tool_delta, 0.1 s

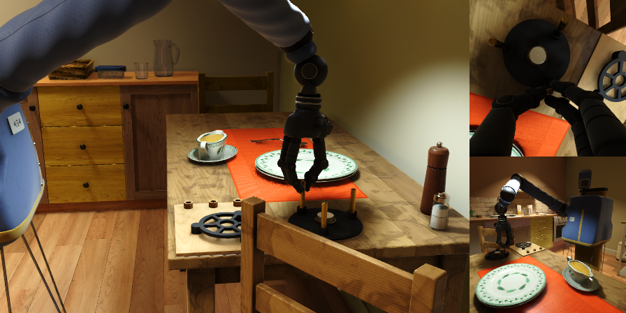R 163 420 1186, -5 99 -11, -90 -10 -43, 0, tips 0 -12 176, 15 14 179, -15 5 176. Base. Camera 1254, 0 29 96, 100 -1 0

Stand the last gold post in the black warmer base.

R499499505t500507497i500490496m500500500 B500500500
